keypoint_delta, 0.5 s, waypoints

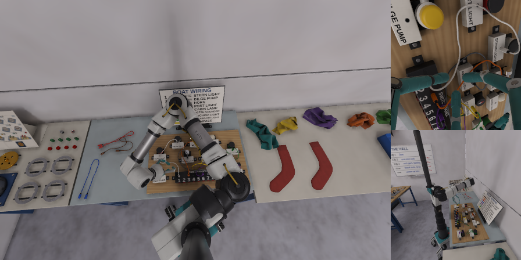R -161 964 246, 29 88 38, 53 -48 70, 24, tips 0 -19 200, 16 10 199, -16 10 199. Base. Camera 1101, 0 89 46, 100 0 0

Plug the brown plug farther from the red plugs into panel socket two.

R494501498503497504498501497t500501500i500500500m500500500 B530554616
